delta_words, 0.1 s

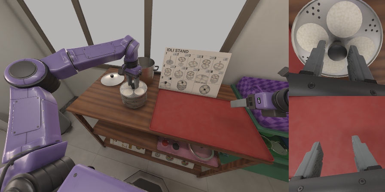R 404 305 255, 5 82 57, 100 0 -9, 54. L -65 356 452, 0 100 0, -82 0 57, 41. Base. Head 17 45. Camera 1285, 0 71 71, 100 0 0

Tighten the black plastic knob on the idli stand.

R right 0 L near 1 tipaway 0 close 40 B500500500
